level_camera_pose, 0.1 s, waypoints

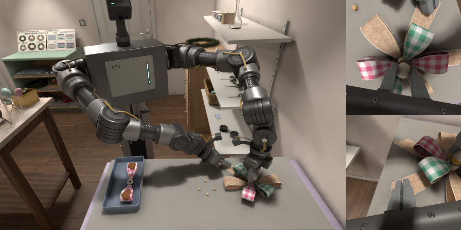R 211 653 631, 77 64 6, 28 -25 -93, 3. L 282 615 529, 0 100 0, 73 0 68, 26. Base. Camera 688, -2 53 85, 100 4 0
R553663408577564506528475407003 L570654382500600500573500568026 B500500500

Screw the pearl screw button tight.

R553664407576564506528475407007 L570654382500600500596500471018
